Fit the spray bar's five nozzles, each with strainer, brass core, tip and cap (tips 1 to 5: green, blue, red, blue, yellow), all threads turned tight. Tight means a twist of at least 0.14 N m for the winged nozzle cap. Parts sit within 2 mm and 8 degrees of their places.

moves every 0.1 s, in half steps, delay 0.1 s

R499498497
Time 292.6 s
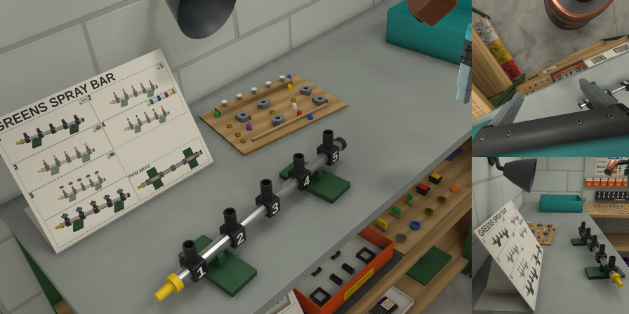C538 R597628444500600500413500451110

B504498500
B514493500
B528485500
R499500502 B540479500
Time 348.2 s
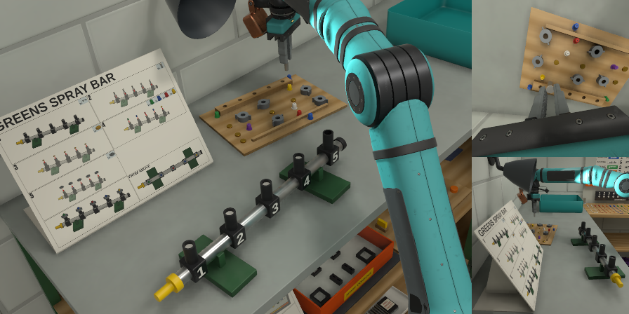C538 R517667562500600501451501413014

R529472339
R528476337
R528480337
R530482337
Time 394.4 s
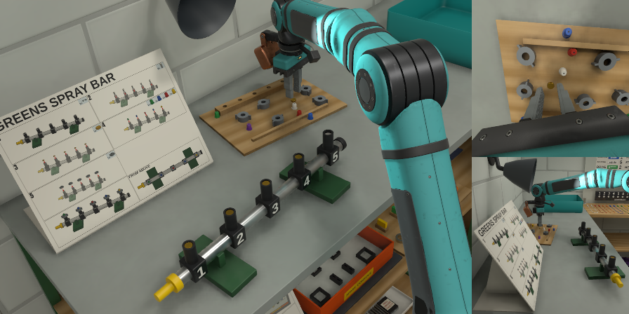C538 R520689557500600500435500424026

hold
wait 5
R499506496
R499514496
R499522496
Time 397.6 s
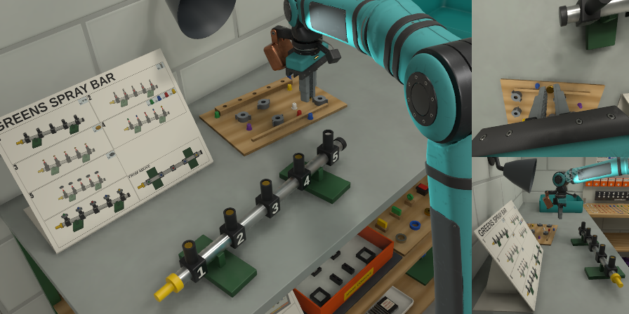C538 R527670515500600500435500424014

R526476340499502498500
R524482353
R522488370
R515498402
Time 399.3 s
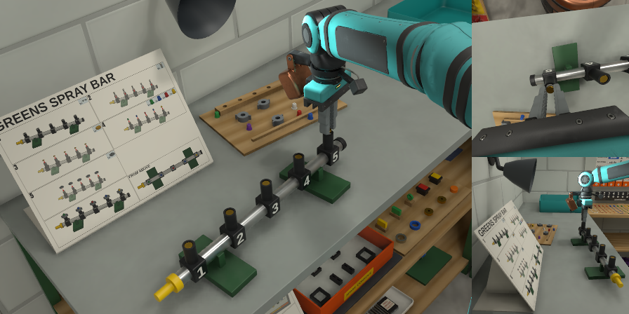C538 R533668480500600500434500425014

R502504499
R502504499
R500502497
hold
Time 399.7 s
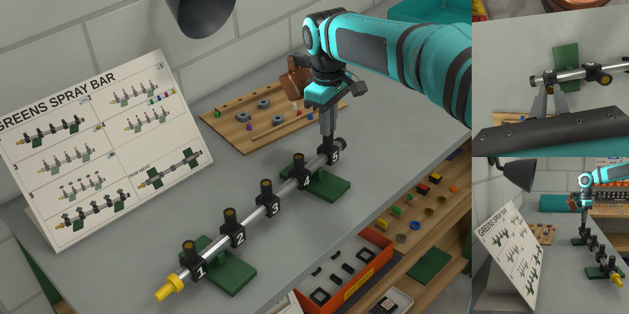C538 R533669480500600500434500425014

hold
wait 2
R500498497500500500508
hold
hold
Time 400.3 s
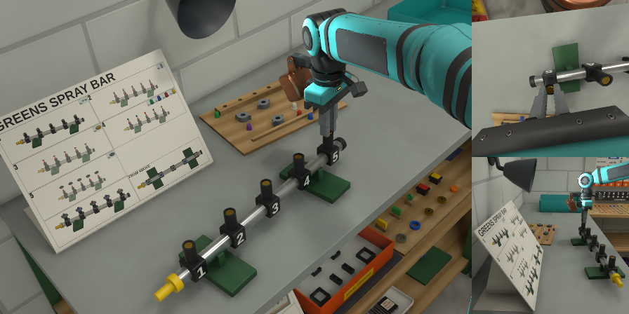C538 R533669480500600500434500425018

hold
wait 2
R497484503
R489476509500498500500
R470480529501494502500
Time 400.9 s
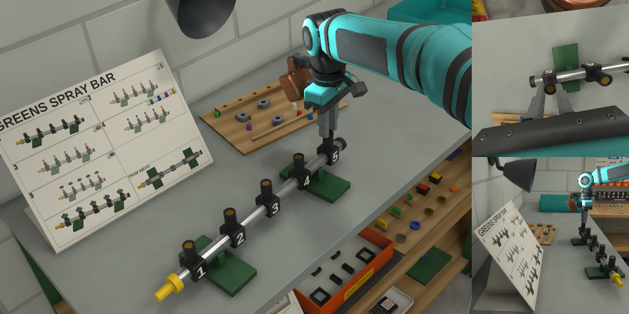C538 R533669480500600500434500425022

R450494552503488503500
R424510578507478508500
R404520597507466512500
R391526608512450519500
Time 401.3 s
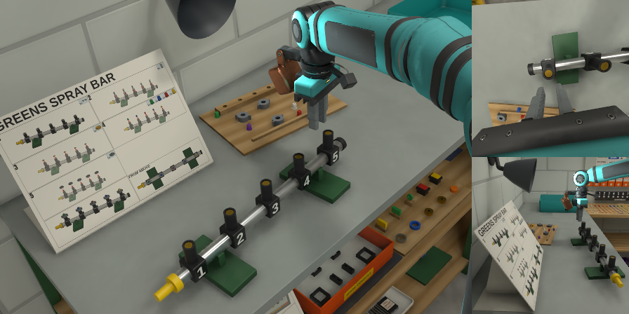C538 R526667487499600501439500421022

R385528611512436524500
R387528606513426529500
R393526599511420532500
R398524593509418535500
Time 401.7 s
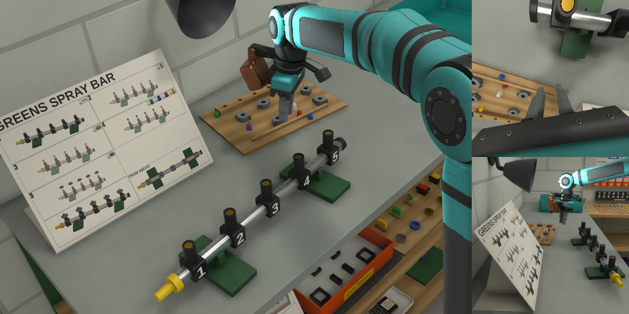C538 R508672504487599504466499406022

R401522590505416536500
R397524592499416536500
R393526595496418534500
R391532599493426531500
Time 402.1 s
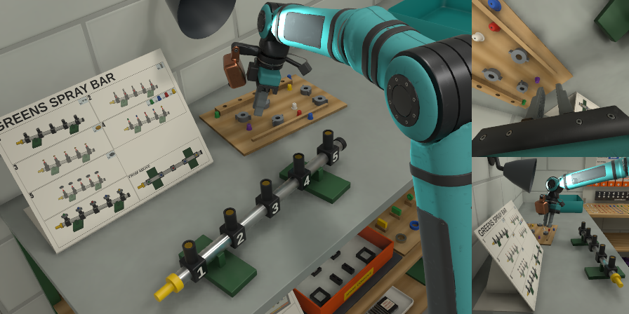C538 R492676519469595496511500401022

R389534600492436527500
R397536594491450520500
R409534584494462515500
R431532563495476509500
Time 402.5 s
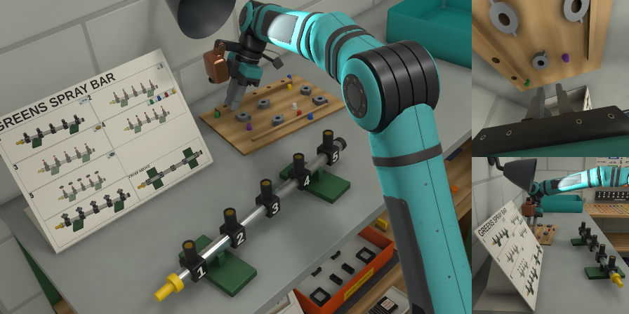C538 R475682535460589479546500411022

R454528542
R474520522
R489510509501500503500
hold
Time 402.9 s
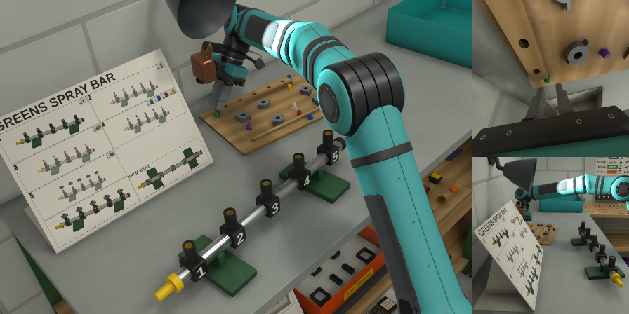C538 R466687544459587472556500417022

hold
hold
hold
hold
hold
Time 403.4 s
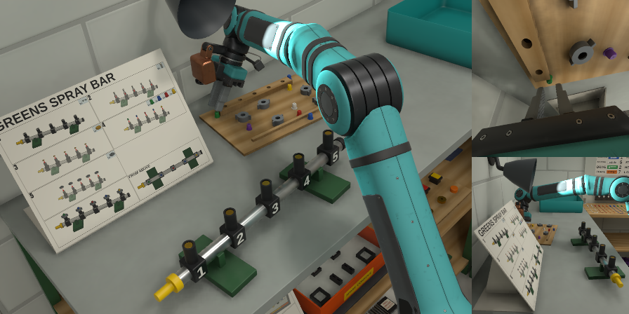C538 R465687544458587473555500417022

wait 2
R498506496
R496516495
R496524495
R498524496
R499518497
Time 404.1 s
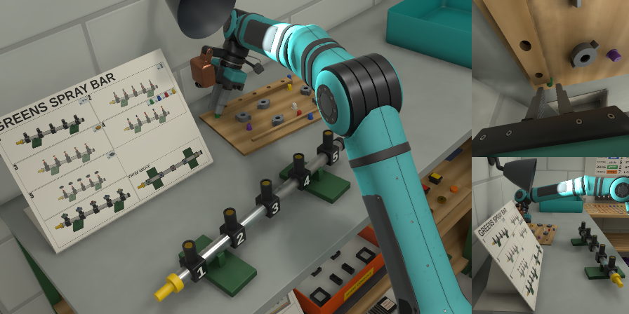C538 R465690544458587473555501417022

hold
hold
R501498498500500500487
hold
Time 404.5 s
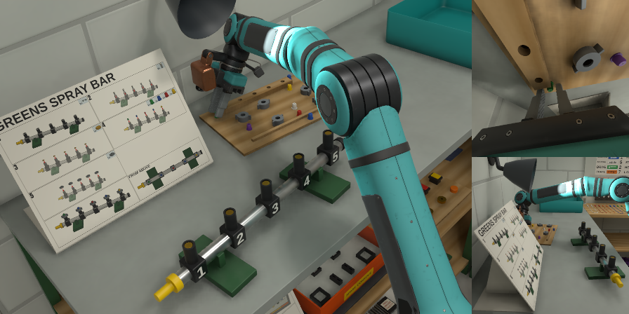C538 R465692544458587473555500417019

hold
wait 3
R499478497
R501458496
R507448483
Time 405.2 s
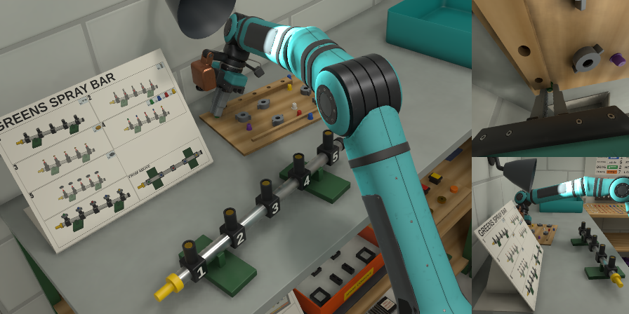C538 R465692544458587473555500417011

R516452465
R533468436
R549482405
R559494378
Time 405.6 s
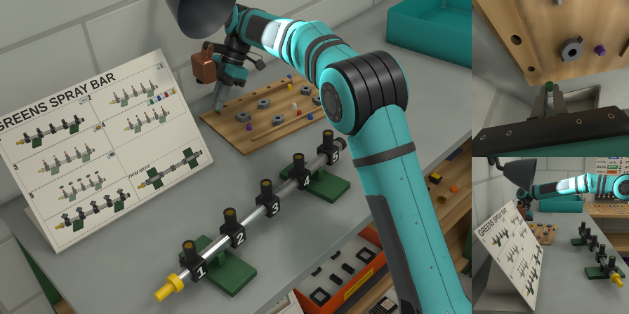C538 R467685540458587473555500417011

R560500360
R548498345
R530492338
R514484334
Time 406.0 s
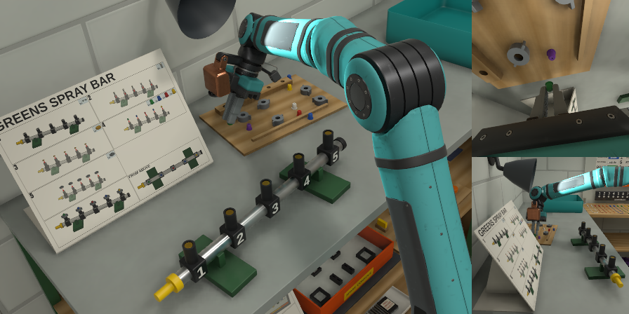C538 R476685519458586473555501417011

R502476334
R490472333
R485468334
R479464335
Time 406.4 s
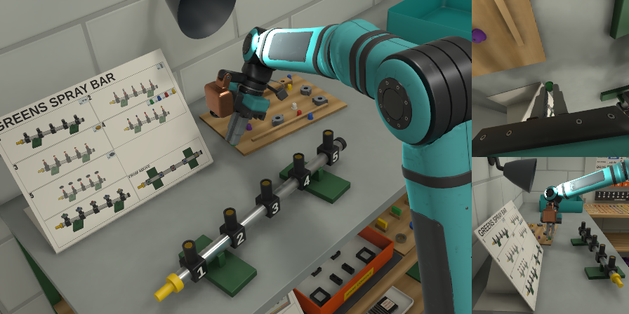C538 R477682493458587473555501417011

R474462336
R470460339
R467460339
R467460339
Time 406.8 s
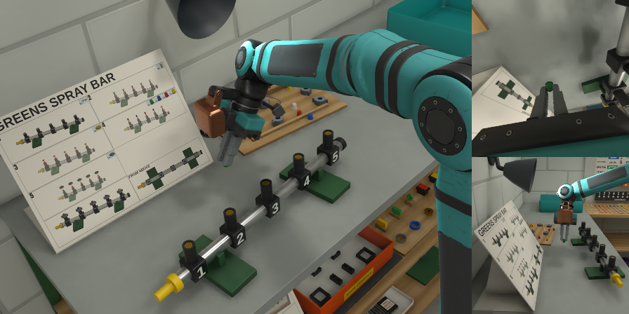C538 R473676467458587473555501417011

R465460338
R464460340
R464460340
R464462340498500499500
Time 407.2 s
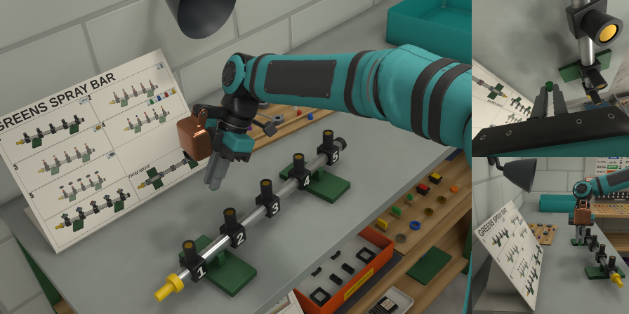C538 R467671442458587473555501417011

R465464343
R467472354
R470478370
R479492400
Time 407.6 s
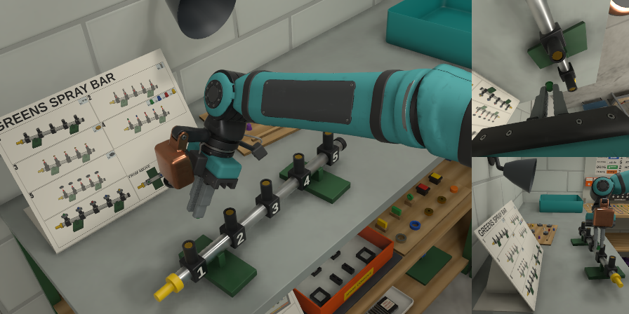C538 R462665417459587473555500416011

R486502431
R492508461
hold
hold
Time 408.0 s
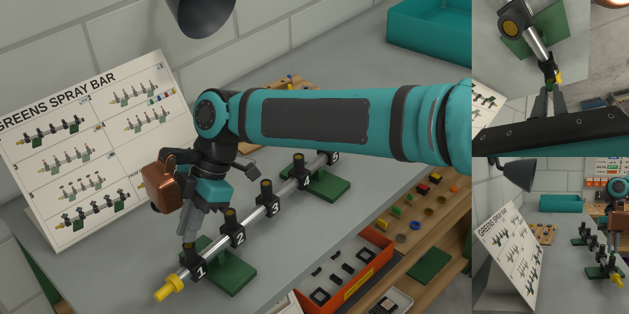C538 R459665404459587473555500417011

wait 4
R503498499
hold
hold
R503498499
hold
hold
R503500499
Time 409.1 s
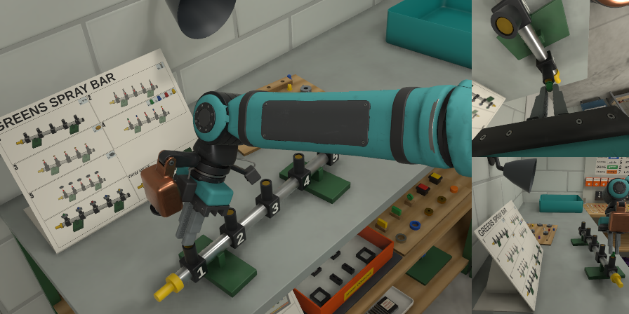C538 R458666403459587472555500417011

R503502499
R502504501
R502506501
R503506499
R503506499
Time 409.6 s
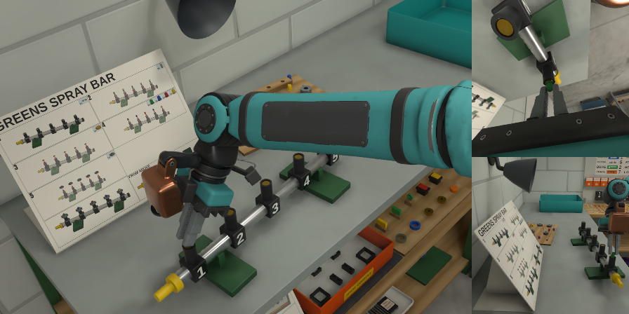C538 R459666404459587472555500417011

hold
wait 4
R501502498
hold
hold
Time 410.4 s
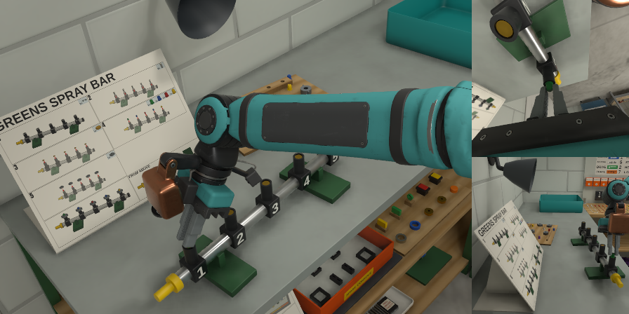C538 R459667403459587472555500417011

hold
hold
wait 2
R502498497500500500508
hold
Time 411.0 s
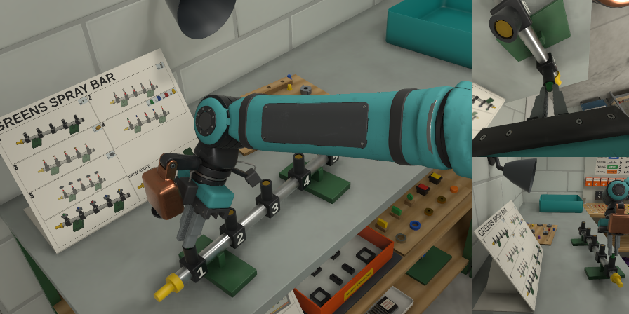C538 R459667403459587472555500417013

R501498498
hold
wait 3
R504480501
R509462508
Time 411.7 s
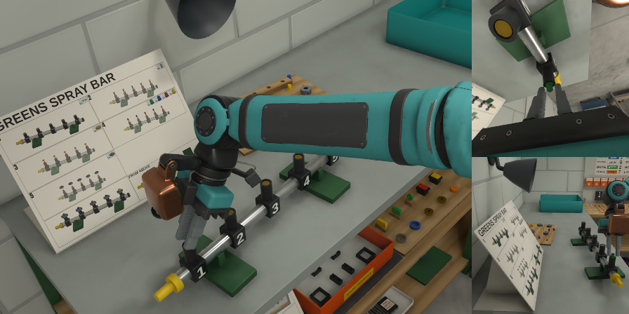C538 R458668403459587472555500417019

R521456533503504499500
R536462565504508498503
R554480600503516495500
R567494626504524493500
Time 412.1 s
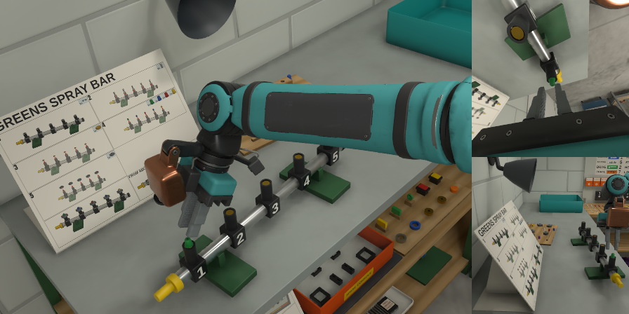C538 R461662408459587474554500416022

R576506645505534489500
R582514652507542488500
R585522655506550483500
R586526657506556481500
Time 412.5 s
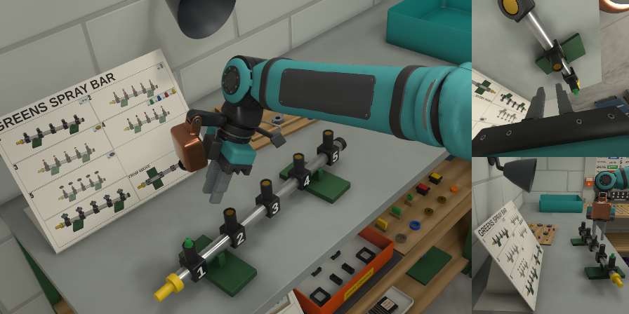C538 R472662429459589482540500408022

R587528656505564479500
R588532657504570476500
R590534656503576472500
R590534656500580472500
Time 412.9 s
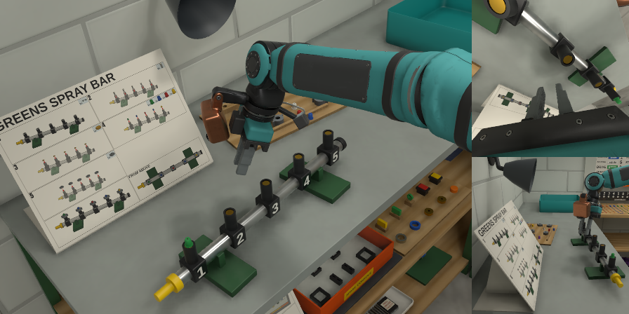C538 R485667454465594496508499400022

R589534654497582472500
R589534652494580473500
R589536649492576475500
R589536648491572476500
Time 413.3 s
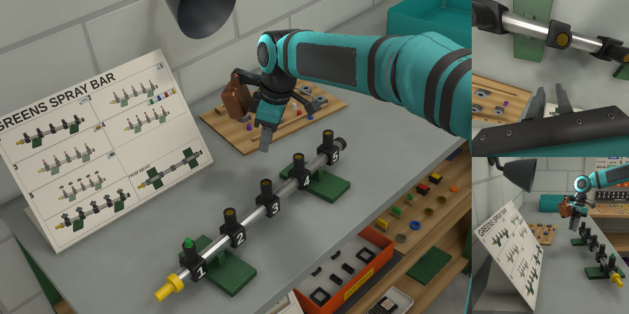C538 R499672478480598506465499406022

R589536648490564480500
R587536646491556482500
R585538646492548486500
R582538644492542488500
